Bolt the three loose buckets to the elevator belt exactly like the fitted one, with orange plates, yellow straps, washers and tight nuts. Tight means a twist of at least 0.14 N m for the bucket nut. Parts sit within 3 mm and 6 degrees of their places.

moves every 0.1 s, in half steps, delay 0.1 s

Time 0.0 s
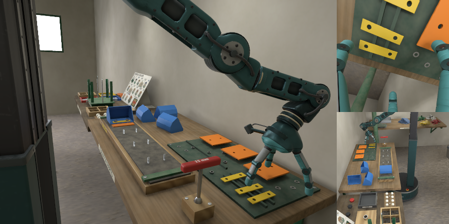C515 R577583386500600500596500529148t500416653i573542653m427542653e532501385

hold
R503500503500496498500t500505500i496498500m504498500
R510502510501490494500
R519502523501478488500t500504500i496498500m504498500
R526502539502464482500t500503500i496498500m504498500
R520498556500446482500t500503500
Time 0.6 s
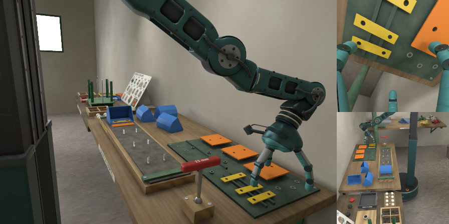C515 R580583389506600501591494541141t500421653i568539653m432539653e531503387

R508490572497428487500t500499500i499500500m501500500
R492484582495420495500t500508502i488493502m512493502
R477482585492416500500t500501500i500500499m500500499
R463480582491418504500t500507501i492495501m508495501
R453480580490418510500t500497499i506503499m494503499
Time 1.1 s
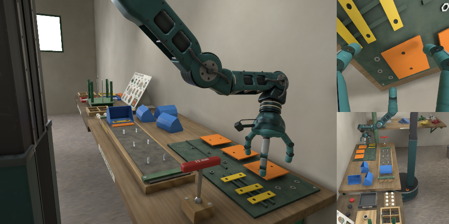C515 R578579412510599504536492593126t500427654i561535653m439535653e518513401

R448480576489420512500
R448482576491422512500
R457486579494420509500t500499499i502501499m498501499
R469488581497416503500
R477490583500416500500
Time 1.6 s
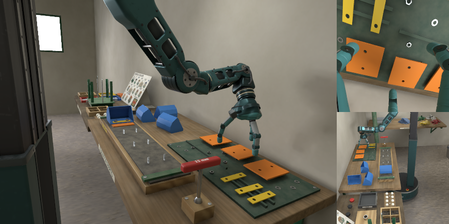C515 R566575431500600500469500595134t500424653i565538653m435538653e508517409

R481492584500414500500
R481492584500414500500
R479494583502414500500
R479496583502414500500
R481500584502416500500
